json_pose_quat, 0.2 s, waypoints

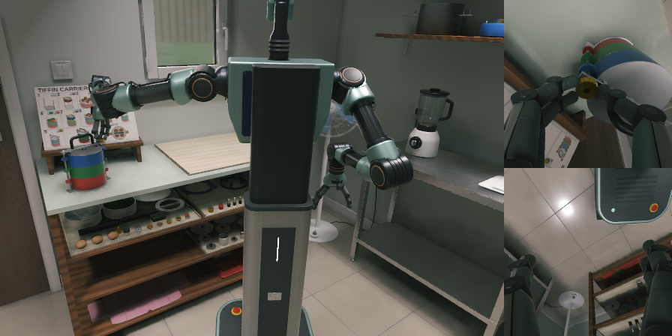R 161 -267 794, 0 0 -100, 0 100 0, 126, tips 0 -75 146, 12 74 147, -12 74 147. L 407 716 997, 3 16 -99, -99 16 0, 22, tips 0 20 145, 12 -18 146, -12 -19 146. Base. Camera -1075 155 1465, 92 -7 -38, -6 -100 3
{"right": {"position": [0.161, -0.267, 0.794], "rotation": [0.001, 0.000, -1.000, 0.000], "gripper": 0.126, "thumb": [0.000, -0.075, 0.146], "index": [0.012, 0.074, 0.147], "middle": [-0.012, 0.074, 0.147]}, "left": {"position": [0.407, 0.716, 0.997], "rotation": [0.061, -0.646, 0.759, 0.052], "gripper": 0.022, "thumb": [0.000, 0.020, 0.145], "index": [0.012, -0.018, 0.146], "middle": [-0.012, -0.019, 0.146]}, "base": [0.000, 0.000, 0.000]}

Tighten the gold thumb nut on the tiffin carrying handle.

{"left": {"rotation": [0.057, -0.690, 0.720, 0.055], "gripper": 0.021, "index": [0.012, -0.017, 0.145]}}
